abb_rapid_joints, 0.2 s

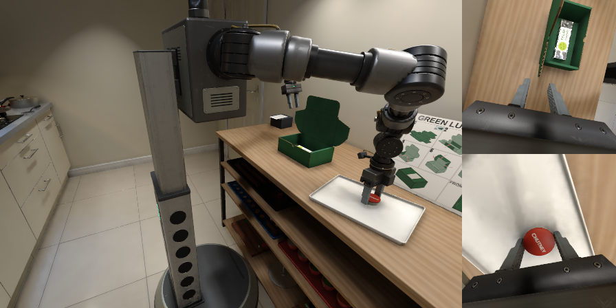R joints 84 44 -123 82 -52 0 -140, 520 -409 19, 0 0 -100, 100 0 0, 59. L joints 104 23 -127 68 -44 37 -123, 655 200 220, 0 -37 -93, -100 0 0, 36. Torso joints 870. Base. Camera -210 -781 499, 39 82 -42, 90 -43 -1
T_ROB_R: MoveAbsJ [83.8,43.5,-123.1,82.1,-52.5,0.1,-140.0], vmax, fine, tool0;
T_ROB_R: g_MoveTo 58.7;
T_ROB_L: MoveAbsJ [103.6,22.5,-127.3,68.1,-44.3,37.0,-123.1], vmax, fine, tool0;
T_ROB_L: g_MoveTo 36.4;
Set_torso [869.6];
Set_base [0.0,0.0,0.0];

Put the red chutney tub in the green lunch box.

T_ROB_R: MoveAbsJ [83.8,43.6,-123.1,82.3,-52.5,-0.2,-140.0], vmax, fine, tool0;
T_ROB_R: g_MoveTo 55.7;
T_ROB_L: g_MoveTo 35.9;
Set_base [0.1,0.0,0.0];
